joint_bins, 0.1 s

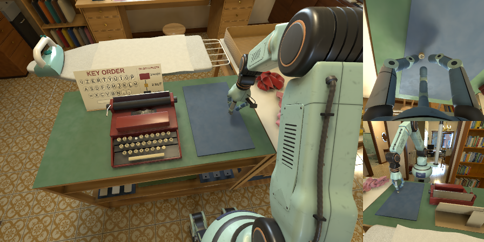R joints 13 36 94 3 42 -92, 505 -123 881, -1 1 -100, 22 97 0, 24, tips 0 -20 146, 18 10 146, -17 10 146. Torso joints 277. Base. Head -8 56. Camera 43 200 1515, 55 -8 -83, -14 -99 0

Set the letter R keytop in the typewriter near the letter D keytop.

128 129 128 127 127 130 42 128 128 128 128 128 128 128 128 128 128 128 128 128 128 128
